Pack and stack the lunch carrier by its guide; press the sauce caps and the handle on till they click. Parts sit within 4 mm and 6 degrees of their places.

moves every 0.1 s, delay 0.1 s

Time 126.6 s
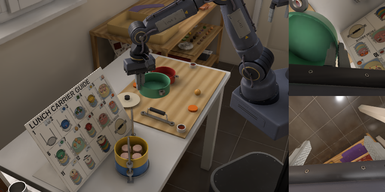C535 R676660662500600500413500451110e712570599 L493668509500600500406500467004e563578526

L479481454500513501500
L479483454500512501500
L479486455500512500500
L478488453499513500500
L478491453499512501500
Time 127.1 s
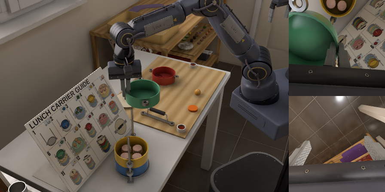C535 R676660662500600500413500451110e711570599 L481660484501600500400501490004e551587521

L478495453500509501500
L482502460500506500500
L489510473500503500500
L494509485
L499503495
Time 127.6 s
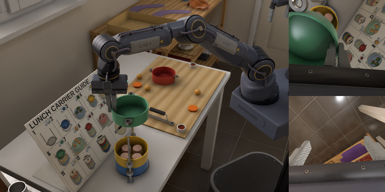C535 R676659662500600500413500451110e711570599 L471661464501600500400501503004e538606506

hold
hold
hold
L501499499
L501501499
L502511500500501500500
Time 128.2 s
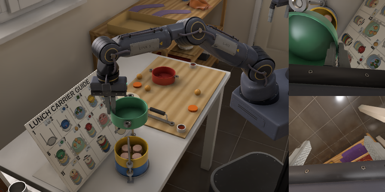C535 R676660662500600500413500451110e711570599 L471662464500600500400500503004e538607505

L502522501
L502525501500501500500
L502523500
L502517500
L501514500e497505505
